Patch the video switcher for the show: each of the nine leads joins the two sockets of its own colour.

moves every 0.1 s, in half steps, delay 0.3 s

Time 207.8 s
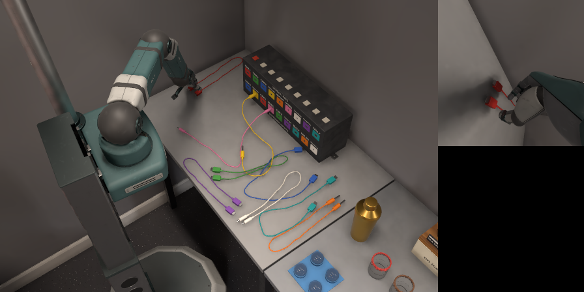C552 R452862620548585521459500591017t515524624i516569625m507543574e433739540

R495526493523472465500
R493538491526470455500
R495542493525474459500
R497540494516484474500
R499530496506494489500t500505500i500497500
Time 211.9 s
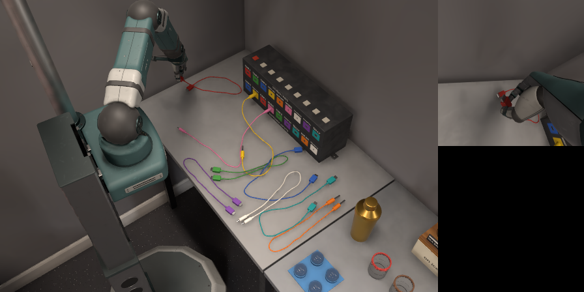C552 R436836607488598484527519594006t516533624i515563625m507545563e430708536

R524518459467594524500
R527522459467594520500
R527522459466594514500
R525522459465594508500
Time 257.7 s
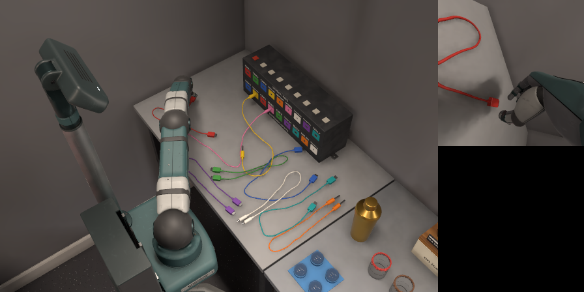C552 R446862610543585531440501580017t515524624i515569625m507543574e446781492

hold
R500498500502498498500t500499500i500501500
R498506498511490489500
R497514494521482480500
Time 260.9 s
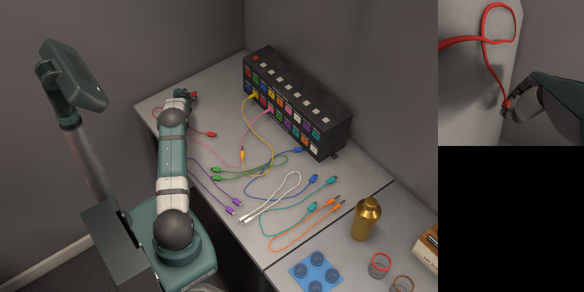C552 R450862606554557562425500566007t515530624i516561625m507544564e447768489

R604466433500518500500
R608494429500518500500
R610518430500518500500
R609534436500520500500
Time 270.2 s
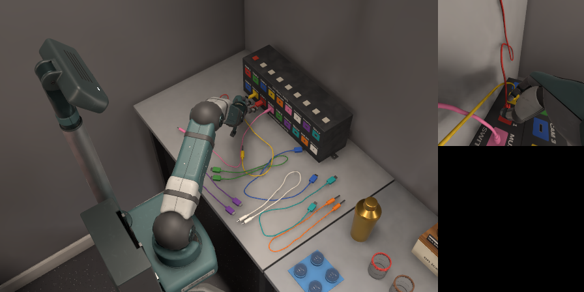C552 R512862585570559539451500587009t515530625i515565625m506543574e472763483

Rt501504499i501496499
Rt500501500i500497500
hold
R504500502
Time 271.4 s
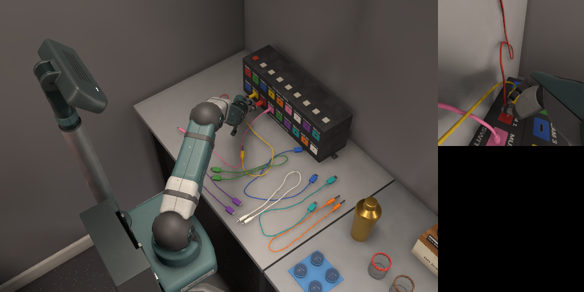C552 R512862586570559539452500588000t516537625i516556626m506544574e473764483

hold
R522502505
hold
Rt500501500
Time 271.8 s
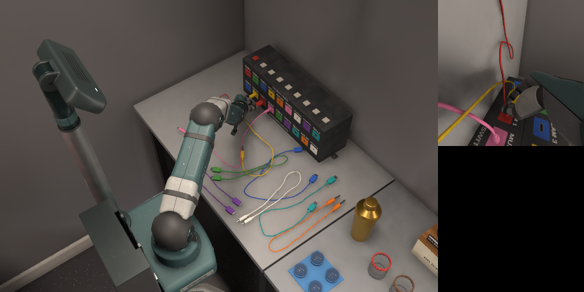C552 R513862586571559538452500588000t515537624i517556625m506544574e473764483

R510502501t500502500
R502500498500500500500t500495500i498508500
R500500498t500492500i497511500
R500500500500500500500t500492499i497511499
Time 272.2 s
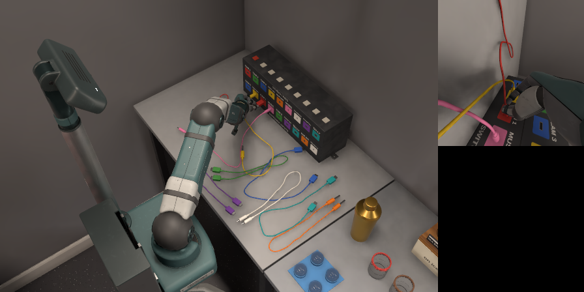C552 R513862586571559538452500588000t515537624i516556625m506544574e473764483

Rt500495500i497509500
R494498497t500498500i499501500
R474484484500496500500i500498501
R450468469500494500500i501496500
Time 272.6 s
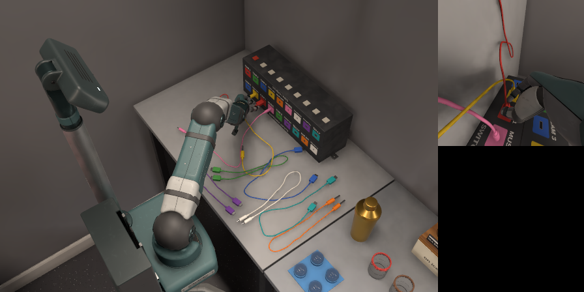C552 R514862586571559539452500588010t515530624i515566625m506544574e473764483

R430458449500492500500
R420460429500492502500t500495500i500504500
R431476406497496508500
R452496391494504513500
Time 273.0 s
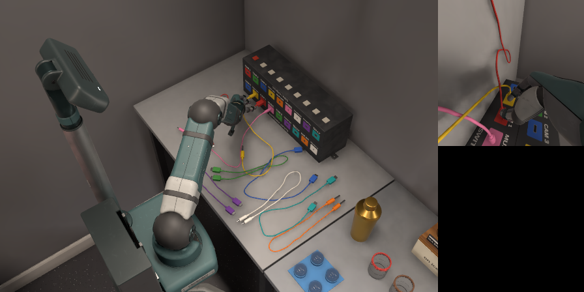C552 R506857582569559541449500586011t515529624i515565625m506544574e469754480

R483508385492512517500
R511512386489518519500
R541514388489526523500
R563516391491534525500
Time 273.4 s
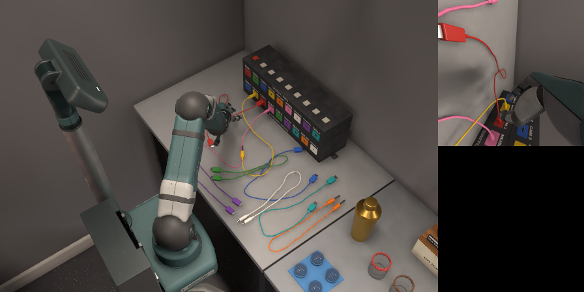C552 R492853561565565540449498586017t514524624i515569626m506544574e465740472

R576516395491538525500
R583516404491540523500
R594514429493538521500
R606512461494536517500
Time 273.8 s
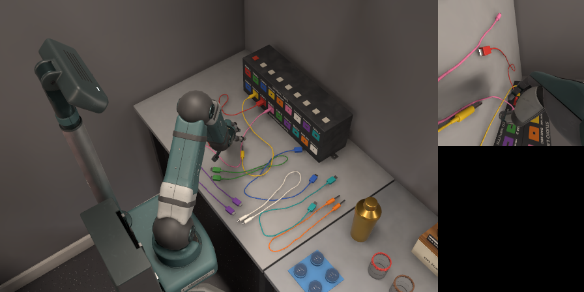C552 R501857537559577523468497595018t515524624i515570626m506544574e471734464

R620510495496530512500
R628508521497526508500
R631506533499524508500
R625504534499522508500
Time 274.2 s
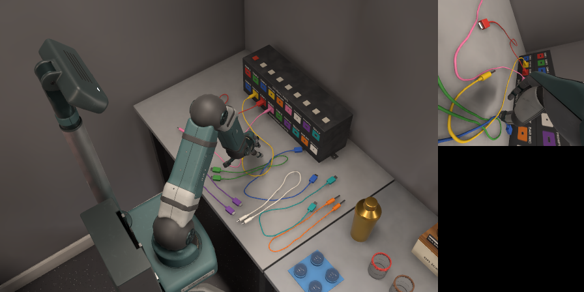C552 R517860525552585506491498600018t515524624i515570626m506544574e478734461

R603504528499516504500
R576504520500510502500
R539500509
R514500502500502500500
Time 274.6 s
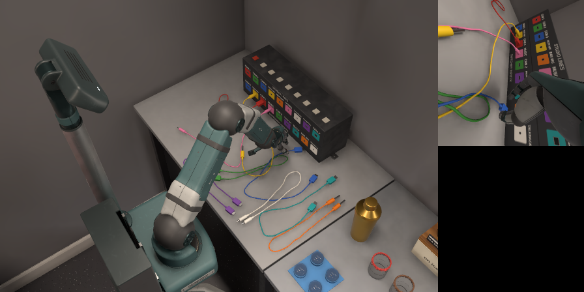C552 R546862531545589495511500599018t515524624i515570626m506544574e491744462

R504498501
hold
R502500502
R501510504502502502500m500501501
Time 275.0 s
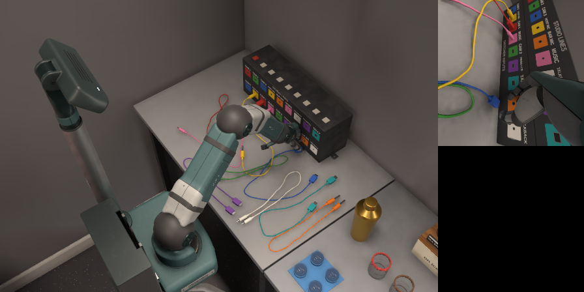C552 R553862533544589493514501599017t515524624i515570626m506543574e493747463

R499522508501504504500
R495534509501504506500
R497540510m500501502
R499534506
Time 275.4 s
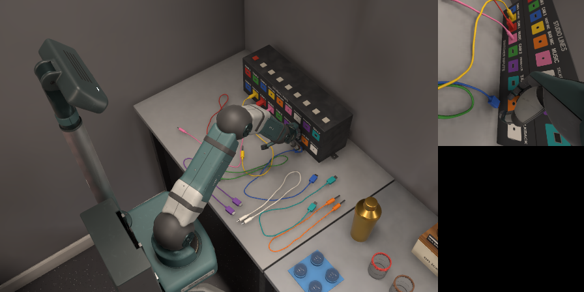C552 R553863533544590493515500599017t515524624i515570626m506543573e494748463

R502524502t501504501i500494500
R502514502m500501501
Rt500505500i500493500
Rt500506500i500493500m500501500
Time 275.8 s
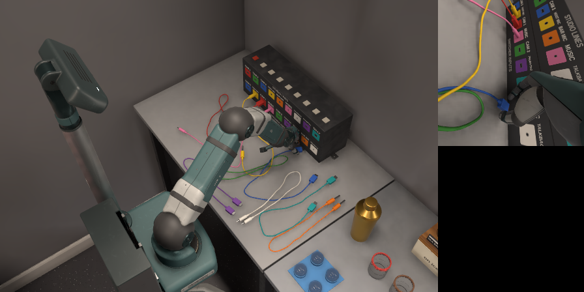C552 R552870534542591494516499599017t515524624i515570626m506543574e495753466

Rt500506500i500493500
Rt500501499i500497499
Rt501504498i501494498
Rt501507498i501492497m500500497
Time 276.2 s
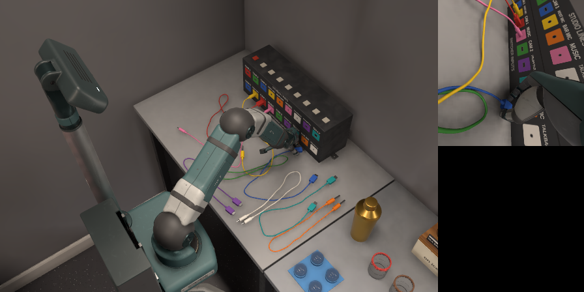C552 R552871534542591493517499599009t515529625i515562626m506543573e495753466

R500502500498498498500t501508498i501493498
R492504499498484486500m500500497
R480506495496470469500t500506499m500500497
R471508494498462453500t500507498m500500497
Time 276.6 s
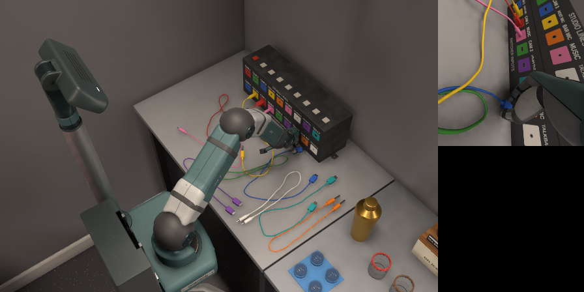C552 R552871534542591494516499599008t515529624i515561626m506543572e495753466

R467510494501460448500i501493498m500500497
R469510492504468452500t501507498m500500497
R477508493505478462500m500500497
R486506496503488478500
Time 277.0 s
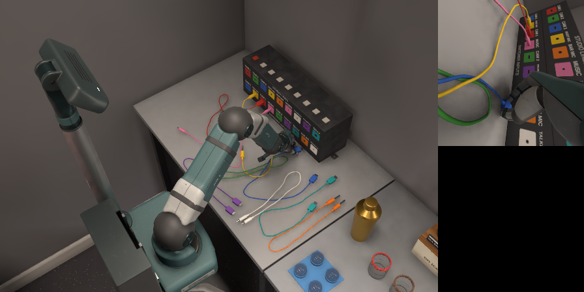C552 R549872534564577504494499600007t515530624i515561626m506543568e493753468

hold
hold
hold
Rt502511497i502489496m500501500
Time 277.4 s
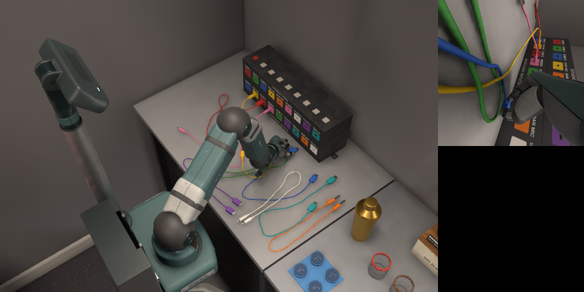C552 R546872534578560515481500598007t515530624i515561626m506544565e493756470

R498498500t502517495i503483494m500501499
R498480500
R498456500t502514496i502486495m500501498
R487424506500498500500t501509498i501491497
R474402515500494500500t501507499i501492498
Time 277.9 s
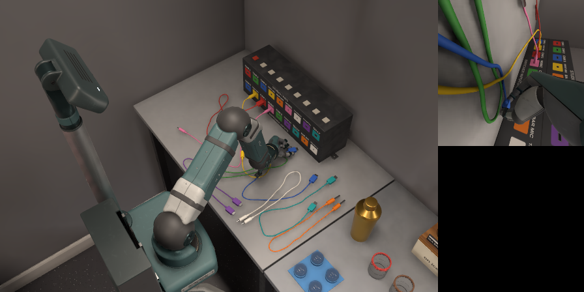C552 R545871533578560515481500598007t515531624i516560625m506544564e492755469

R460402529500490500500
R450420542500488500500
R441452563500486500500
R433478580500482500500
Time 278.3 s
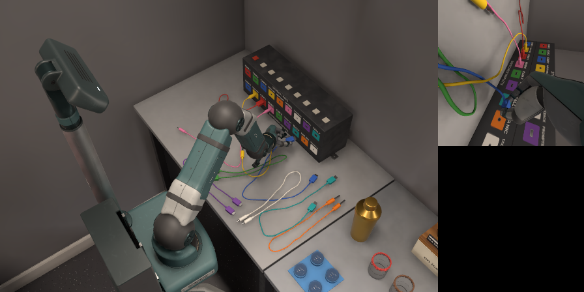C552 R540852537578560519477500597008t515530624i515560626m506545563e485741464

R426492589500482500500
R423496593502482500500
R423498595502482500500
R423498595500482500500t502510497i502491497
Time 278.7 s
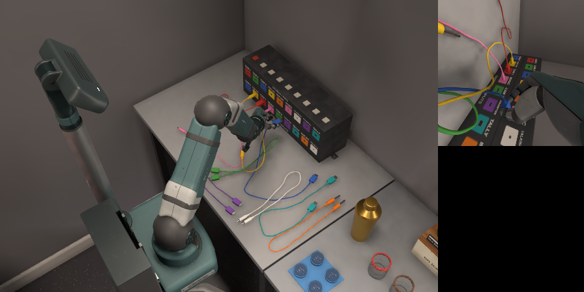C552 R526846553575560528465500594008t515530625i515560626m506545563e477739466

R421498595500482502500t502512496i502489496
R419500592500484502500t502514496i502487496
R420512586502484500500t502515496i502486495
R423528581502486500500t502516495i502484494
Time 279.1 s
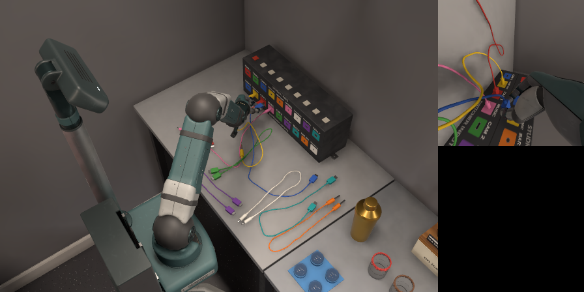C552 R510845574570561537453500588008t515530624i516560626m506545563e470745474

R426548575502486500500t502517495i503483494
R437560568502488500500
R473560565500494500500
R514548560500500500500
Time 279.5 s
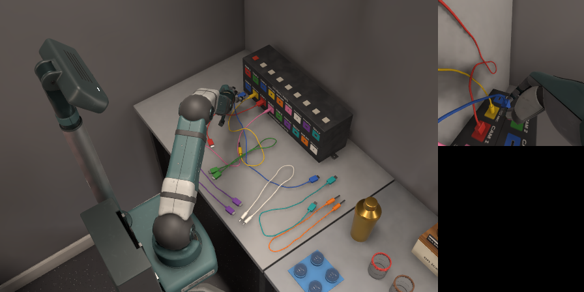C552 R494851592566561545444499583007t515530624i516560625m506545563e464756482

R534532547502504500500
R534518531502504500500
R522506515
Rt502512497i501489496
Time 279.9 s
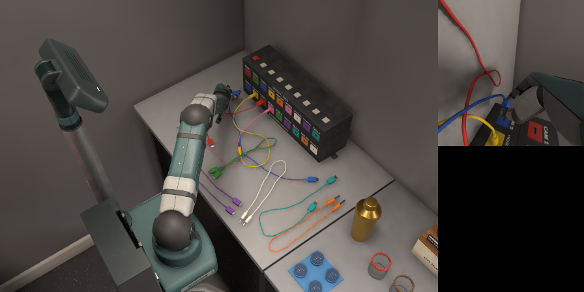C552 R495861604565561546443499582007t515530624i517560626m506545563e465774489

Rt502507498i500493497
hold
hold
R507502505507498495500t501508498
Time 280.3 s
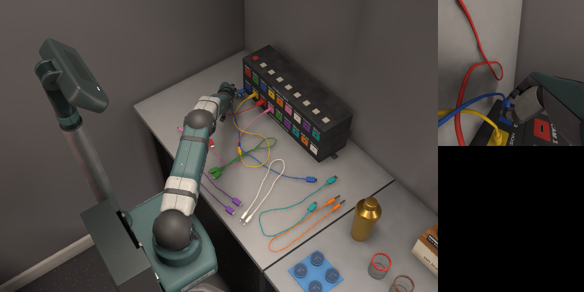C552 R497862606566560545444499583007t516530624i517560626m506545563e466777489

R515504510512496487500
R517504512510496487500
R515502510505498493500
R511500507502500496500
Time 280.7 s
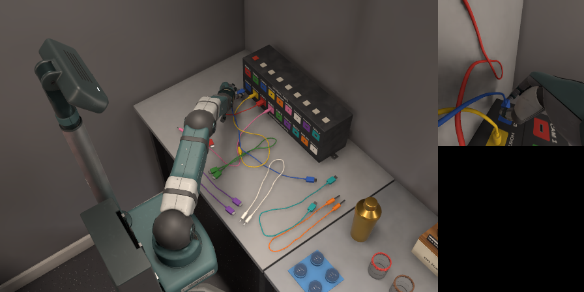C552 R499863607568555548443498582008t516530624i516560625m506545563e466780489

R507500505
R506500503
Rt500510498i501491498
R506494503t500512497i501490497
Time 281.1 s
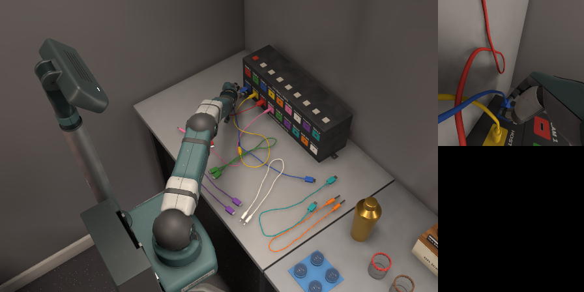C552 R501863609569552550442499581008t517530624i516560625m506545563e467783490

R506490503t500513496i502488496
R508492503t500515496i502486496
Rt499516495i502485495
R506498503t500517495i502484495
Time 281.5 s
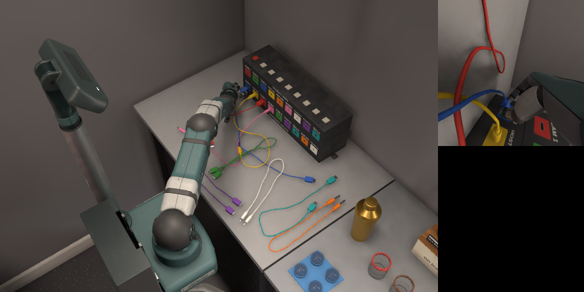C552 R501862609569552550442499582007t517530624i516560625m506545563e467782490

hold
Ri503484494
hold
hold
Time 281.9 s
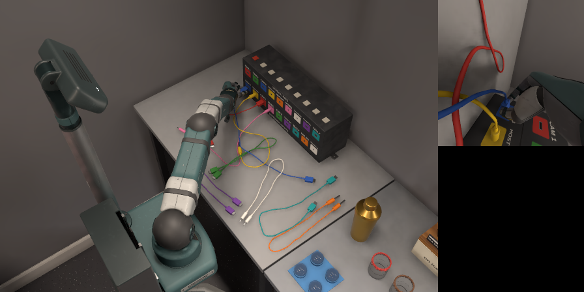C552 R501862609569552550442499582007t517530624i516560625m506545563e467782490

R500498498
R495498493
R485500490500498500500
R479498487t500515496i501487496
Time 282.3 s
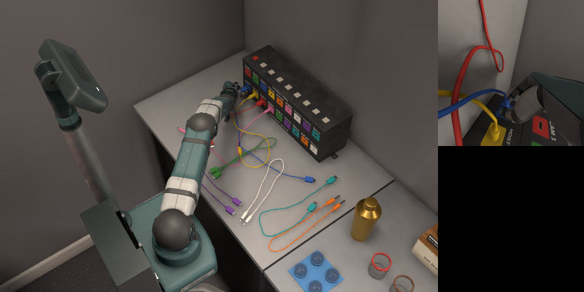C552 R501862609569552550442499582007t517530624i517559625m506545563e467782490

R479498487500498500500t500510497i500492497
R487500490t500508498i500493498
R495500495
hold
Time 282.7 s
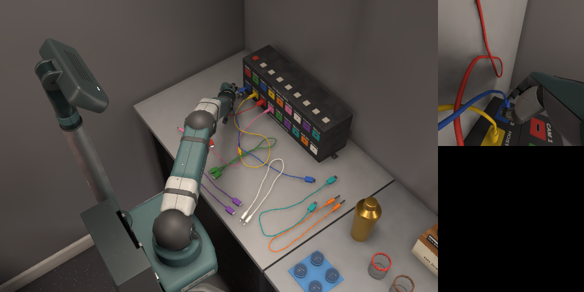C552 R498861607569552551441498581007t515530624i516560626m506545563e466778489

Rt500507498
hold
R502500500
R507504507498500498500
R512508514497498496500
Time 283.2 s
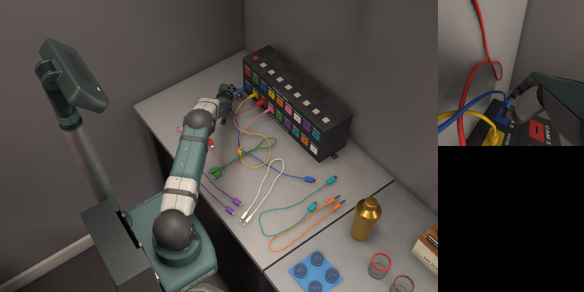C552 R497862606568552551441498580008t515530624i515561626m506545563e465777489

R514506514
R515504512498500498500
R511500509500500498500
R507500505
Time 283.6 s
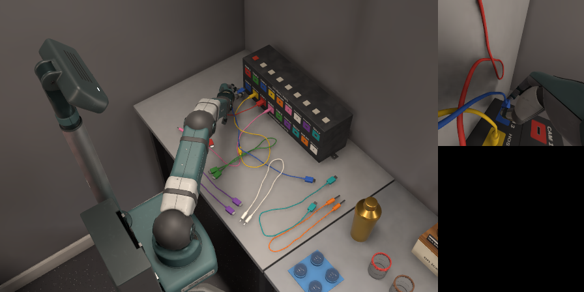C552 R498862608569551551440500580008t515530624i515561626m506545563e466780489

R506500503
R506498501t501509498i501491497
R506494503t501511498i502490497
R506490503t501512497i502488496
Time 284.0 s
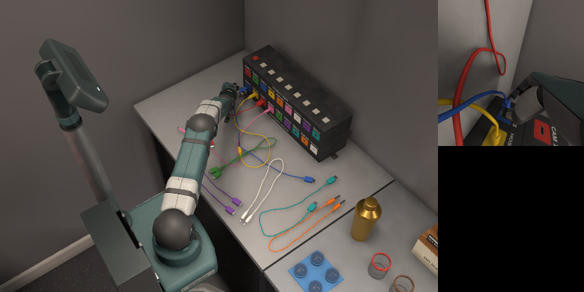C552 R500863610570551551440502580008t515530624i515560626m506545563e467783490

R508492503t501514496i502487496
R508496503500500500500t501516495i502485495
Rt501517494i503484494
R506498503
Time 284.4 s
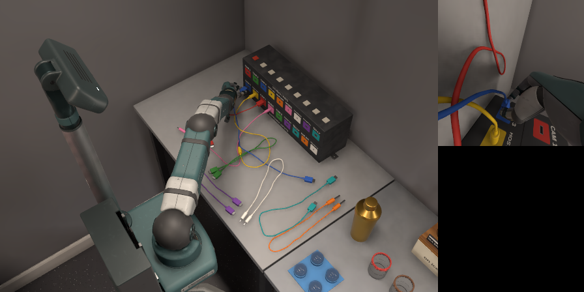C552 R501862610570550551441502580007t516530624i516560625m506545563e467783490

hold
Rt501517495i501484494
Rt501520494i501481493
R512500504502502500500t501523492i502479491
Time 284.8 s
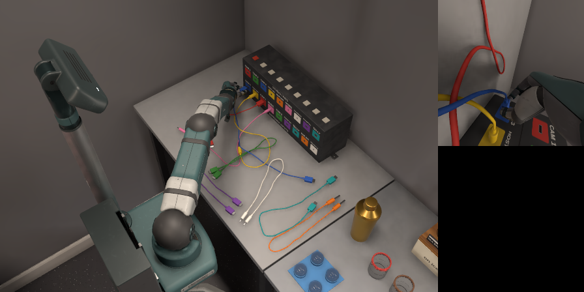C552 R501862610570551550441502580007t516530624i518560625m506545563e467783490

R516498504t502523492i504478491
R516498504t502523492
R515498506
hold
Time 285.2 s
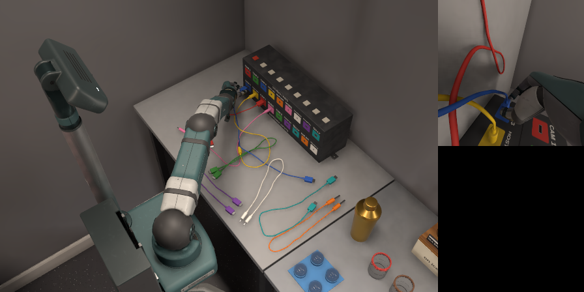C552 R501862610570551550441502581007t516530624i516559625m506545563e467783490

R505500507
Rt504527490i495477489
R507498509t505529488i495475487
R509494511t506530488
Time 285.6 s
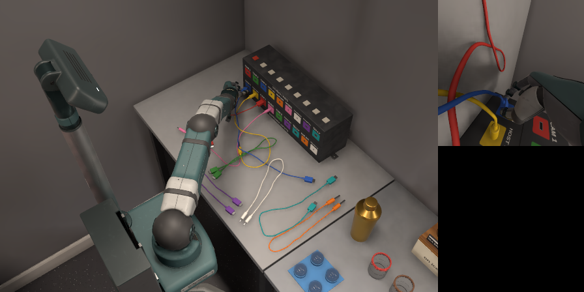C552 R502862610570551550441501581006t516530624i526557625m506545563e467784490

R513494512t503529488
Rt501530488
R515498508
hold
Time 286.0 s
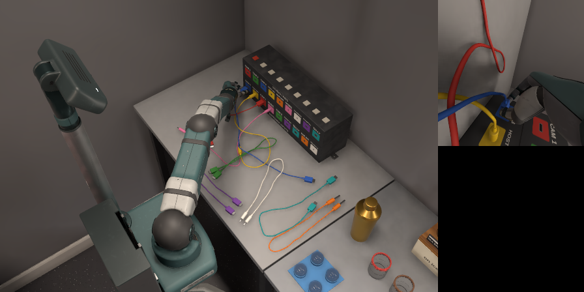C552 R502862610570551550441502581007t518529624i517557624m506545563e467784490

Rt502534486i505473486
R521498511t502536485i505471485
R524498513502502500500t502536484i505470484
hold
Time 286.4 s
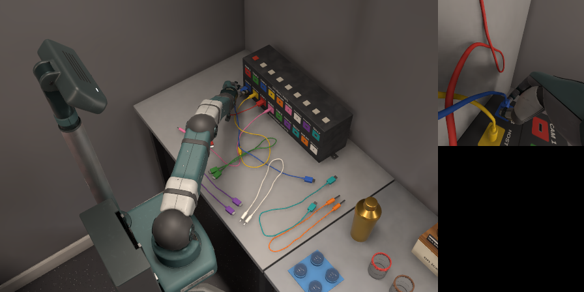C552 R502861610570551550441502581007t517529624i517557624m506545563e467784490

Ri505470484
R512502504
hold
R511502506
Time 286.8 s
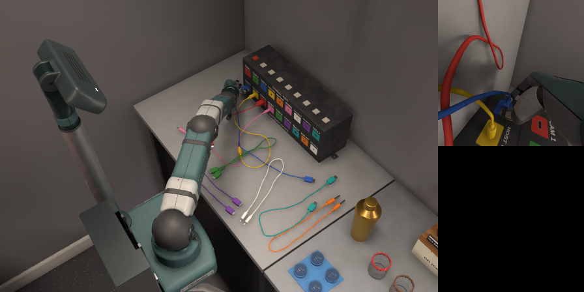C552 R504861611570551550442501581007t517529624i517557624m506545563e468785490

R513504508
R515506508
hold
hold
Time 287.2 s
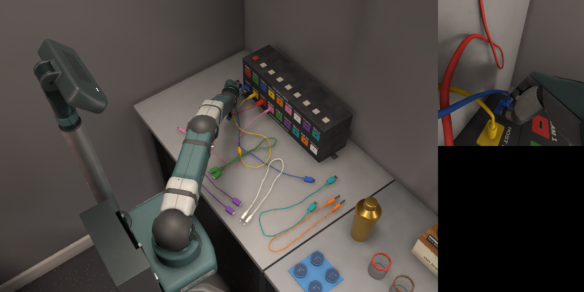C552 R504861611570551550442501581007t517529624i517557624m506545563e468786490

R515504508
R517504508500502500500
hold
hold
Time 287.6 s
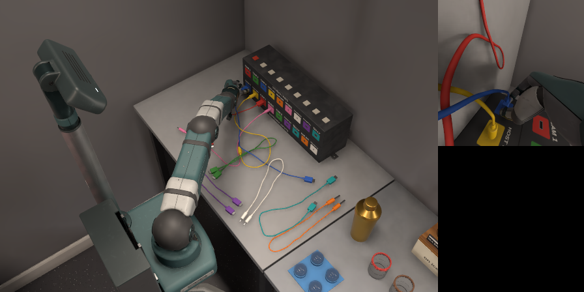C552 R504861611571551550442502581007t517529624i517557624m506545563e468786490

R519506509t503538483i506468482
R521506511t503539481i506466480
Ri507466480
Rt504540481
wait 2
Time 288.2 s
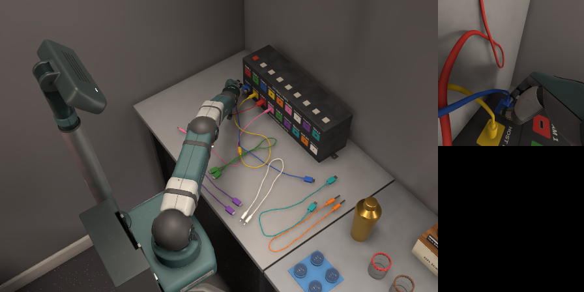C552 R504861612571551549442502581006t517530624i517558624m506545563e468787490

hold
R508502499
R503500494500500500500t502532487i506470485
R503500494t500511497i502488496
